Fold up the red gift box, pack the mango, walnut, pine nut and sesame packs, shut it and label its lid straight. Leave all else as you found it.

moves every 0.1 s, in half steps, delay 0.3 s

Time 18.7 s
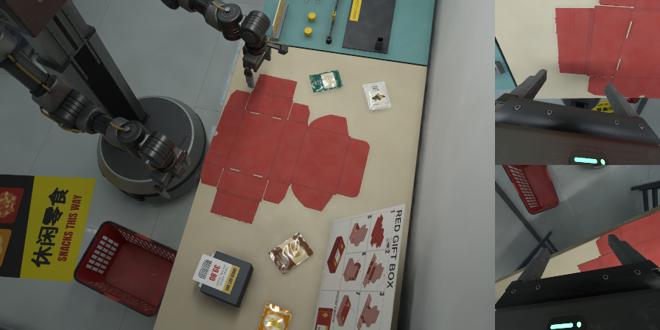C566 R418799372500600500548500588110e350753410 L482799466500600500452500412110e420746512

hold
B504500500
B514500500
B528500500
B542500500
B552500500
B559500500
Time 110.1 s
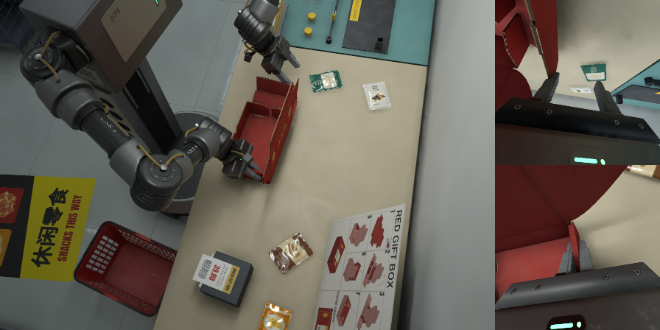C566 R480810377555581480466500406009e428716338 L510796457554582480534500594067e515699490

L476490434e466480434
L477500436
L480504441
L484510451
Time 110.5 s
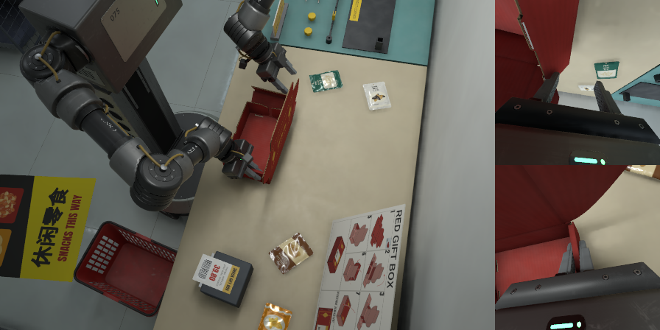C566 R480810377555581480466500406009e428716338 L506792446554582481534500594066e509692475

L485514455
L485520459
L486522461
L487522463
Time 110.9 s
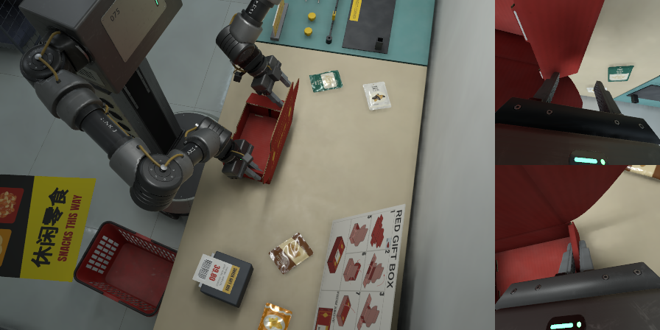C566 R480810377555581480466500406009e428716338 L502794436554582481534500594066e504694467

L489522469500500500497
L493528478503500498500
L496534491506500498490
L498534497508500497500
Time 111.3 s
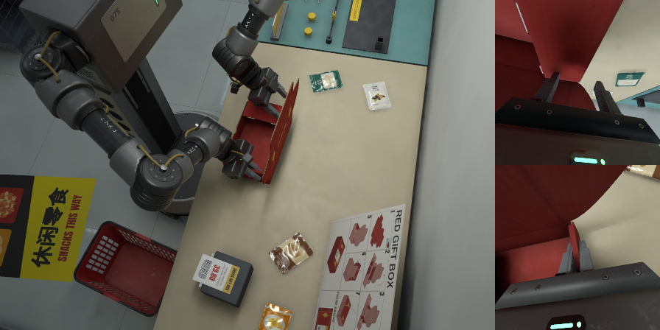C566 R480810377555581480466500406009e428716338 L500798429554582481534500594067e501698462

L500532500511500498489
L501528502511500498500e481520482
Re504496502 L502526503509500496491
L504526509509500496500
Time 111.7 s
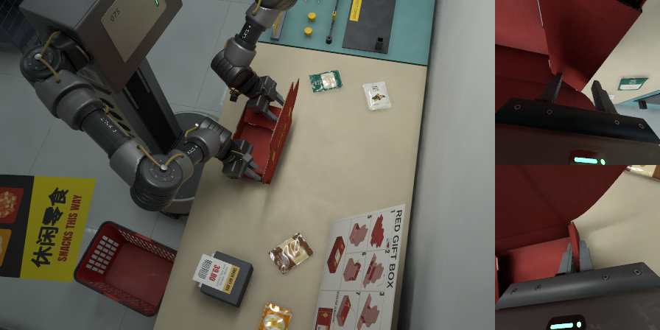C566 R480810377555581480466500406009e428716338 L499804427556582485534495594045e498704458

L505526511511500498500
L507520514511500498500
L507514514511500495494
L507514514511500495500
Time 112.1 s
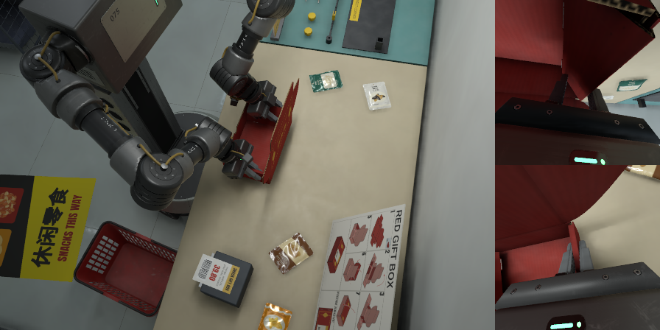C566 R480810377555581480466500406009e428716338 L499808428557581490534488593037e495707456

L506512513511500495483
L504512509
L506512508
hold
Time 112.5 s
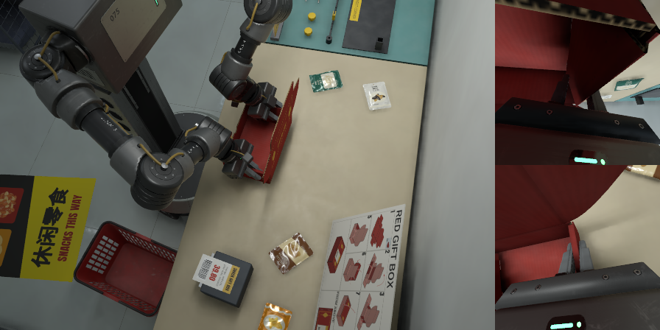C566 R480810377555581481466500406009e429716339 L500810430560580494534482592025e493710454

L504510502
L504510502504498499500
hold
hold
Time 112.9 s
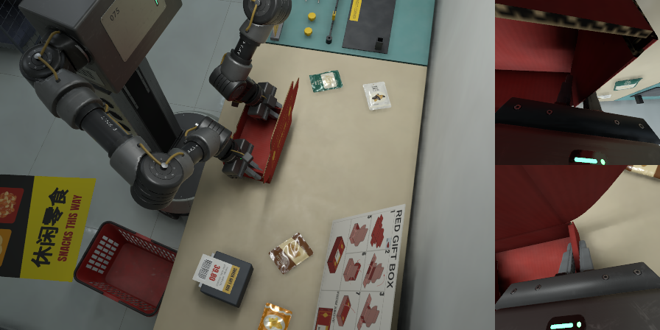C566 R480810377555581481466500406009e429716339 L500811431560580495534481592020e493710454

L503508501503498501500
L503508501
hold
hold
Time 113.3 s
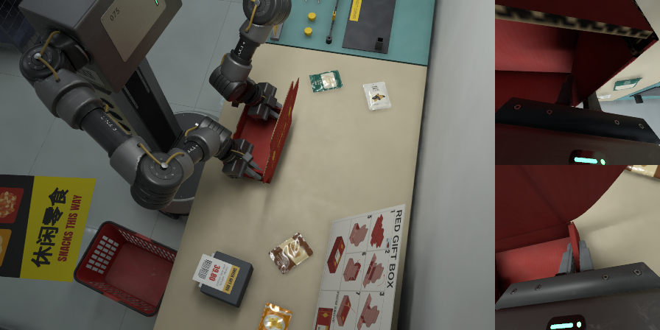C566 R480810377555581481466500406009e429716339 L500811431560580495534480592019e493710454

hold
hold
hold
hold
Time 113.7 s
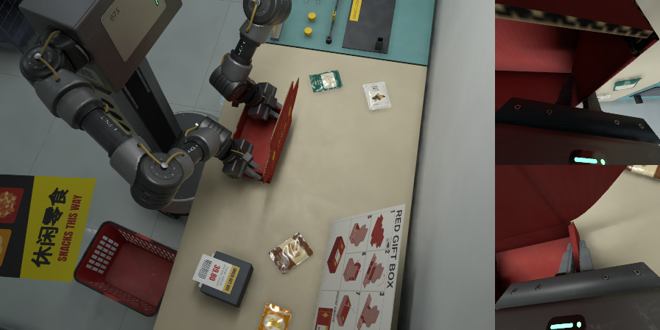C566 R480810377555581481466500406009e429716339 L500811431560580496533480592019e493710454

hold
hold
hold
L501502502502498499504
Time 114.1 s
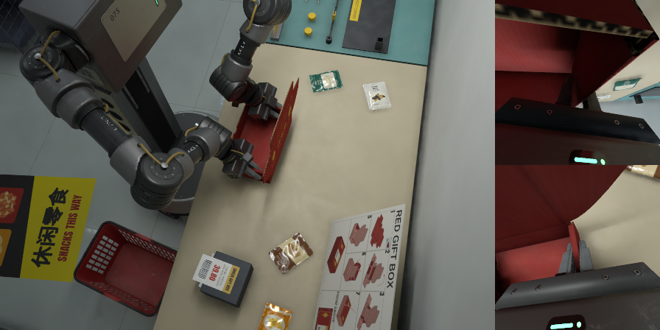C566 R480810377555581481466500406009e429716338 L500811431560580496533480592019e493710454

L502498503
hold
L502498503502500499504
hold
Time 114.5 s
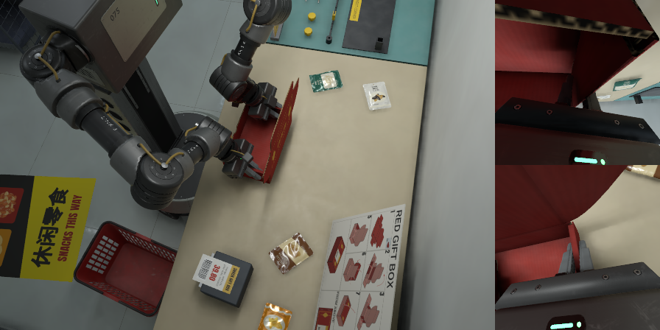C566 R480810377555581481466500406009e429716338 L500811431560580496533480592018e493710454

hold
hold
L504506502
L503510501503498498508
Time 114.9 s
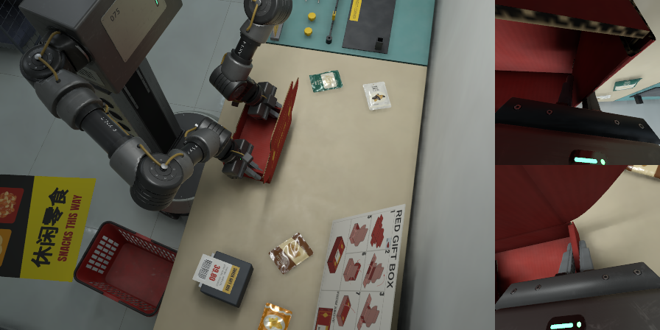C566 R480810377555581481466501406009e428716338 L500811431559580495534481592017e493710454

L501514502
L501520502
L501524502503498501500
L501528502
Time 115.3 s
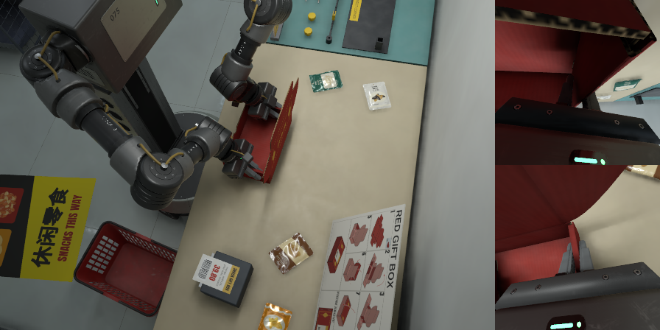C566 R480810377555581481466500406009e429716338 L500812431560580496533480592018e493711454

L503530501
L503534501
L504534499
L504536499
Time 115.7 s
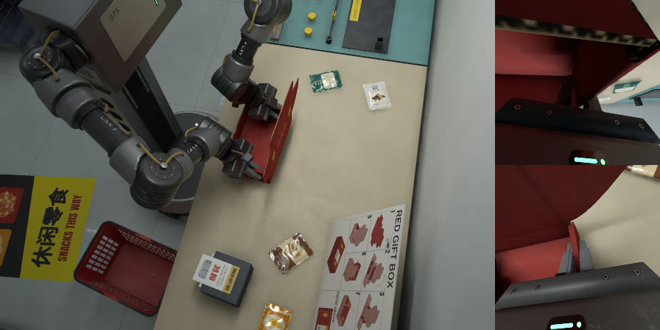C566 R480810377555581481466500406009e429716338 L500813431558582497533480592020e494712455

hold
hold
hold
hold
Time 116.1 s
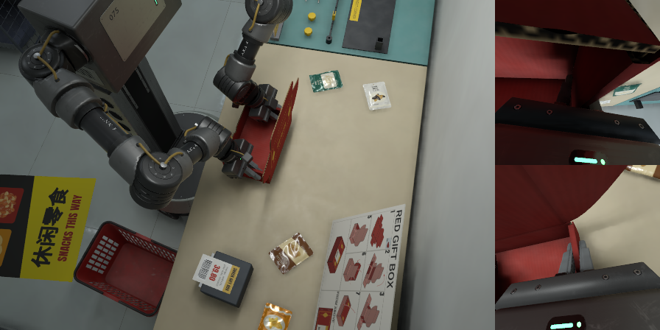C566 R480810377555581480466500406009e429716338 L499815431555583498533480592021e495712456

L507530500497500488512
hold
hold
hold
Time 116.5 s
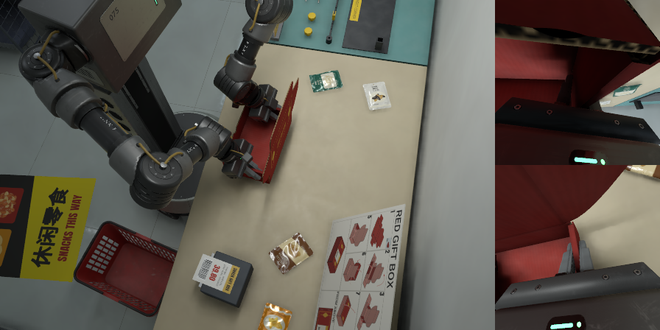C566 R480810377555581480466500406009e429716339 L499815431555583498534480592020e495712456

L509526499
hold
R501504497500500500527 L509520499496500483504
L509504499492498484500
L509488496487498487500
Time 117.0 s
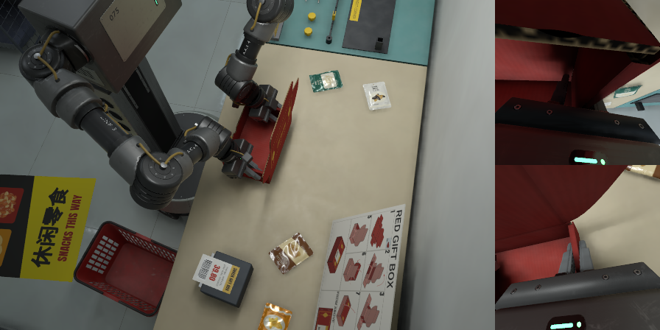C566 R480810377555581480466500406009e428716338 L499815431554584498535480592032e495712457

L508472494476498492500
R499484503500500500506 L504452495472498497504
R494450506 L493434497472500502500e520444520
R489418509 L486418500479500502500
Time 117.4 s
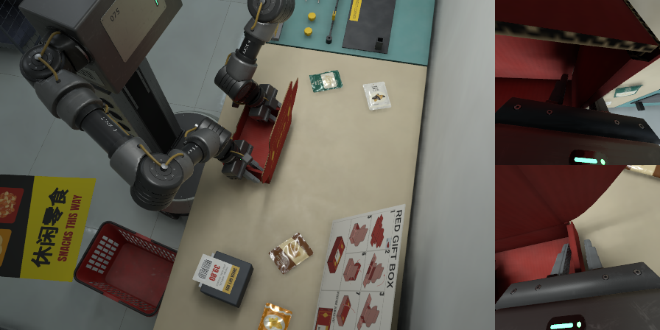C566 R480810377555581480466500406036e428716338 L500814431555583494534484593036e497710458

R487404509498498501500 L481406503e493412493
R490418507 L482416505e477404479
R495452503 L489448502
hold
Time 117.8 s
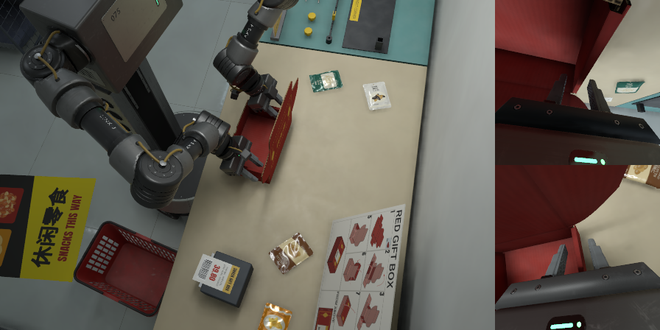C566 R479799378555581481466501406040e430706339 L498800431554582481534500594040e499697460

hold
L503502501
R498500497 L501500504501500502496
R466496463501500502500 L500496550501490509500
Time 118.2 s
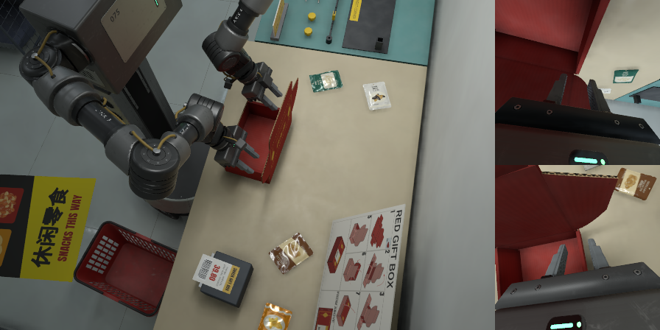C566 R477791379555581481467500406040e431701340 L496791431554582481533500594040e497689458

R429490418503502505500 L501492607502478521500
R414490377504502509500e345490384 L518496644503466529500
R425492360504502509500e320492391 L540504648504462536500
R458500353504500509500e330496416 L578520628504462536500
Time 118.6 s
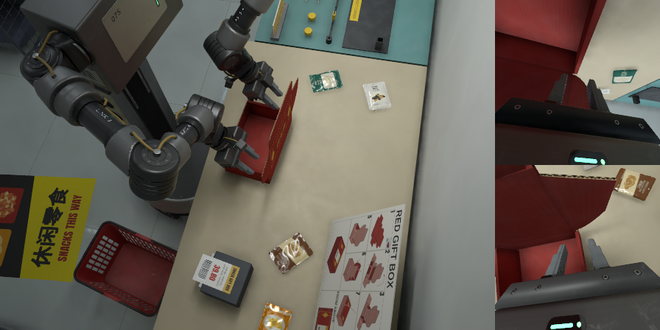C566 R474790374554582481466500406040e423700332 L497791437552584483530501596036e501687464

R492506347504500509500e364502446 L608534601503464534500e570542729
R518510342504500509500e405500469 L629542580502466532500e541566708
R529512344503500508500e446502483 L631544572504468531500e516554648
R530514341503500508500e477502494 L595532550503478522500
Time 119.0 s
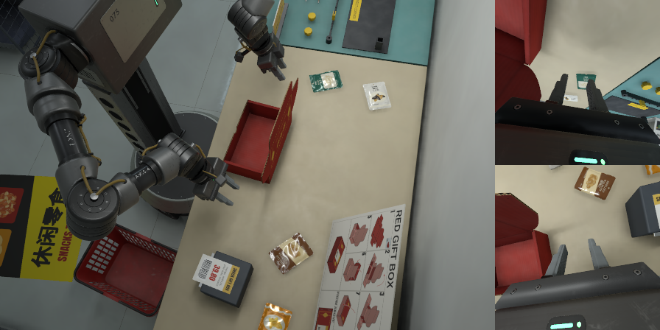C566 R462790347548586482465500406040e392699315 L507792463535594496505502600036e518688503

R528512340503502508500e503502501 L543514522499490510500
R528512340503502508500
R528512343503502508500
R528510357503500508500
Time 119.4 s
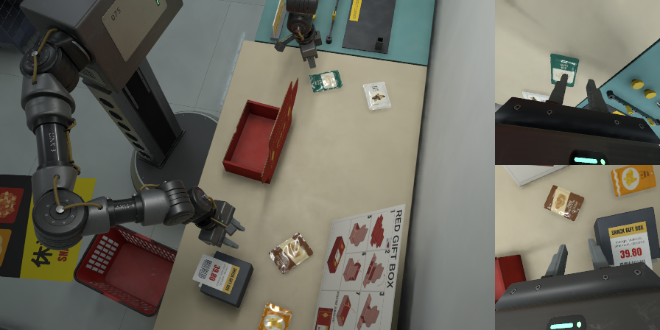C566 R467792316543589484465500406040e385699313 L528800475517599503486500599036e520695523

R528510371503500508500
R525510392
R515506435498502504500e561516527
hold
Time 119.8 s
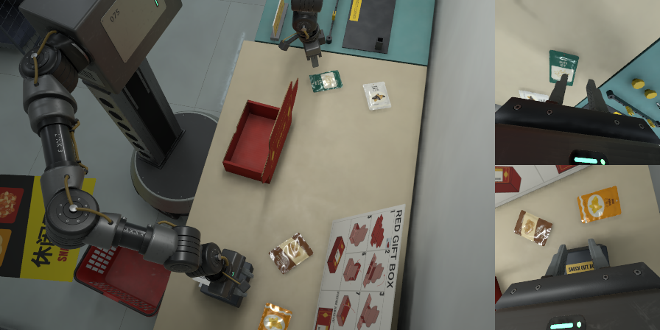C566 R473794286538592487465501406040e396703316 L528799475517599502486500599036e520696523

hold
hold
R501500502500500500500 L500500500
hold
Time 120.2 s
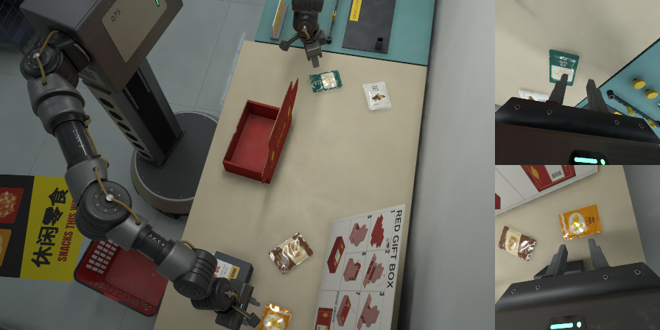C566 R475795274536593487464500407040e404705320 L528799475517599502486500599036e520695523

B502500500
B512500500
B526500500
B536500500
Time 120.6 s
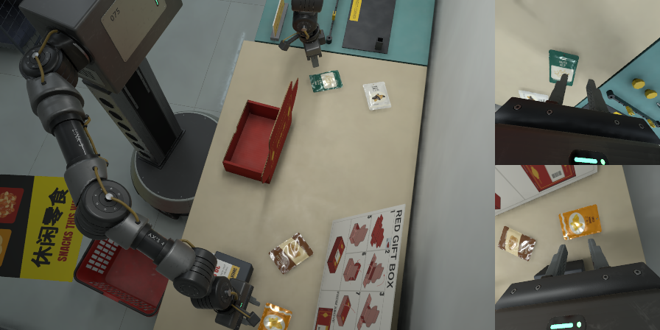C566 R475795275536592486464500407040e404705320 L528800475517599502486500599036e520695523

B535500500
B525500501
hold
hold
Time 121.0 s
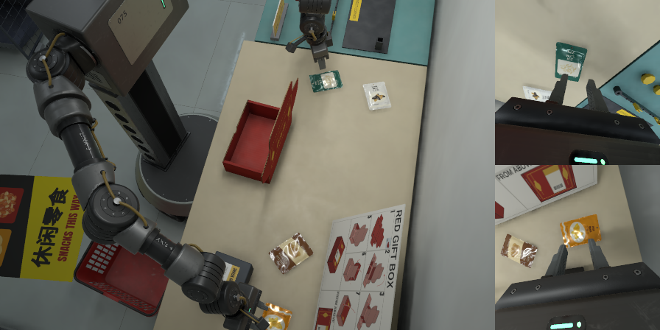C566 R485795269536592486464500407040e415705314 L538799470517598502486500599036e531695517

hold
hold
hold
hold
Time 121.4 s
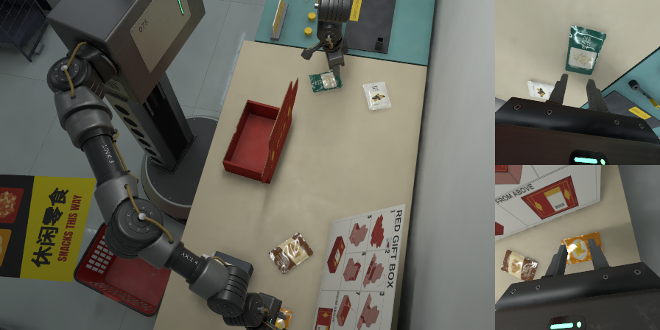C566 R491796266535593487464500407040e416704311 L543800467516599502486500599036e533695517

hold
hold
hold
hold
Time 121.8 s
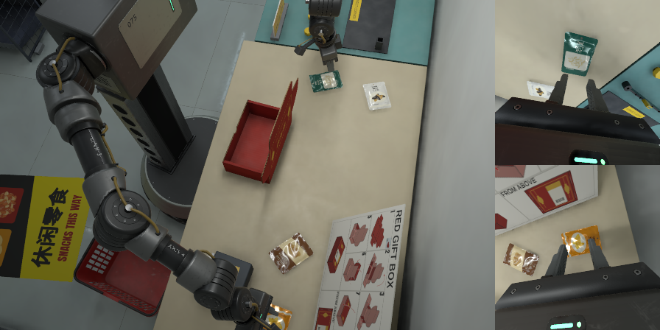C566 R489795267536592486464500407040e418705313 L542799468517598502486500599036e533696516

hold
R502546499500494500500
R502592496501490502500
R498610497
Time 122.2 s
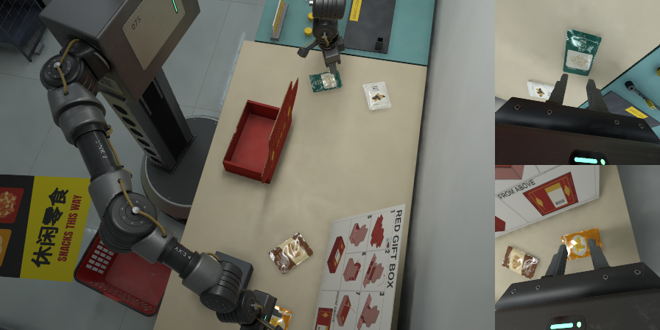C566 R488794268536592486464500407040e418705312 L541799468517598502486501599036e533695516

R496592498500496500500
R496566501
R498542501
R502522499
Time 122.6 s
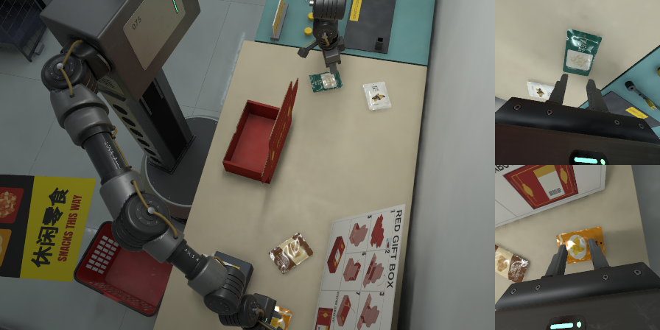C566 R489811267535593489469501405040e424720318 L542800468517599502486500599036e533695516

R500516500
R500510500
hold
R500508500500500500490
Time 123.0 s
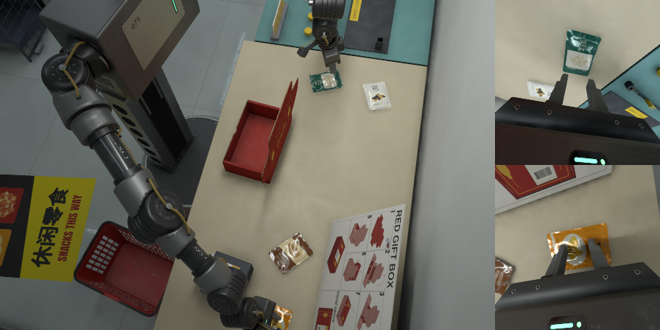C566 R488818267536593489469500405040e427727322 L542799468517599502486500599036e533695516

R500508500500500500490
R500508500500500500490
R498508501501500502490
R498508501501500502490
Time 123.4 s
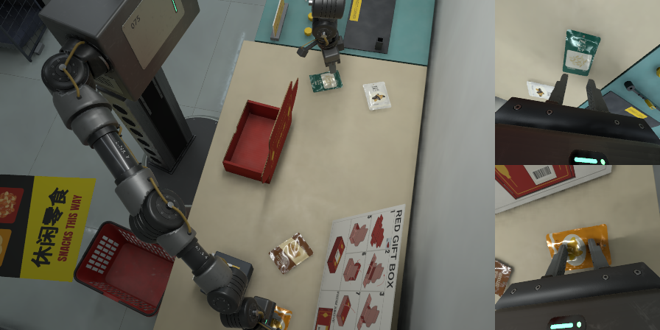C566 R488818267536592488469500405035e427727322 L542799468517598502486500599036e533695516

R498508501500500500490
R498508501500500500490
R497508499501500502493
R497508499499500503493
